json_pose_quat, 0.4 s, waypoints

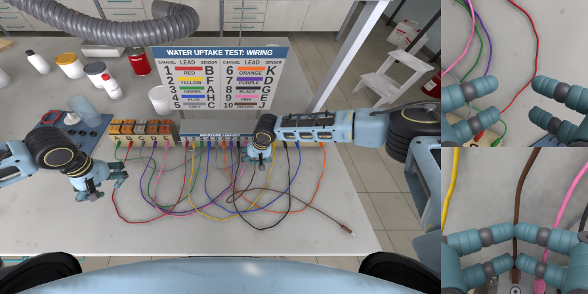R 476 -137 25, 9 0 -100, 1 100 0, 0, tips 19 -6 109, 19 7 109, -19 8 109, -19 -8 109. L 319 338 131, 0 0 -100, -56 83 0, 28, tips 19 22 109, 19 -22 109, -19 -22 109, -19 22 109. Base. Head 0 56. Camera 124 1 645, 56 0 -83, 0 -100 0
{"right": {"position": [0.476, -0.137, 0.025], "rotation": [0.044, 0.007, 0.999, -0.002], "gripper": 0.000, "thumb": [0.019, -0.006, 0.109], "index": [0.019, 0.007, 0.109], "middle": [-0.019, 0.008, 0.109], "ring": [-0.019, -0.008, 0.109]}, "left": {"position": [0.319, 0.338, 0.131], "rotation": [0.000, -0.296, 0.955, -0.002], "gripper": 0.028, "thumb": [0.019, 0.022, 0.109], "index": [0.019, -0.022, 0.109], "middle": [-0.019, -0.022, 0.109], "ring": [-0.019, 0.022, 0.109]}, "base": [0.000, 0.000, 0.000], "head": [-0.001, 0.980]}

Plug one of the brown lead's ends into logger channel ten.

{"right": {"position": [0.489, -0.138, 0.026], "thumb": [0.019, -0.004, 0.108], "index": [0.019, 0.003, 0.107], "middle": [-0.019, 0.004, 0.107], "ring": [-0.019, -0.004, 0.107]}, "left": {"rotation": [0.000, -0.296, 0.955, -0.001]}}
